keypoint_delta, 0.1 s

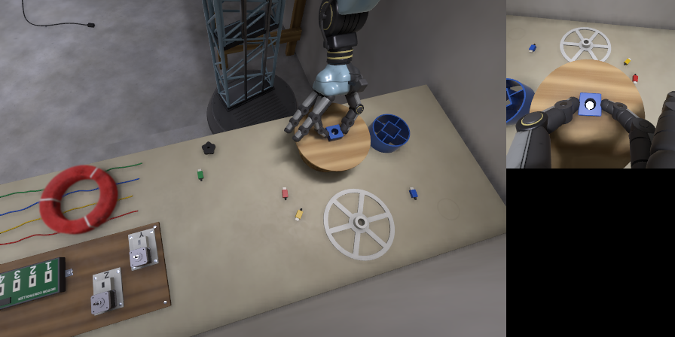R 243 600 349, 12 78 -61, -97 -4 -25, 34, tips 0 -31 175, 30 125 156, 0 27 177, -30 126 156. Base. Camera 726, 2 94 35, 100 -2 0

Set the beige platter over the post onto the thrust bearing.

R500524500485500497515501505t500511497i500501499m500484495r500501500 B500500500
